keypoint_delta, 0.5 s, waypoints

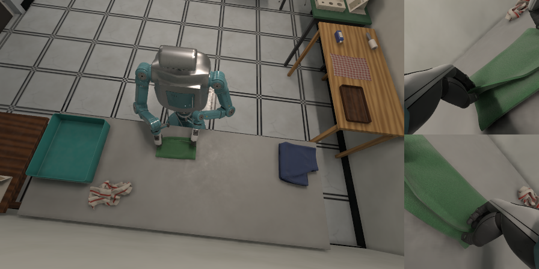R -231 1364 512, 3 95 32, -6 32 -94, 24, tips 15 27 125, 21 66 125, 4 67 125. L 13 1347 491, -6 98 -20, 6 20 98, 1, tips 16 -41 122, 21 -57 125, 4 -57 124. Base. Camera 2195, 6 92 38, 100 -6 0

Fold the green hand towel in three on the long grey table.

R499501493500505481502490527t501518496i500490498m500494498 L500500500500499496500501504t501490496i500507497m500503499 B500500500
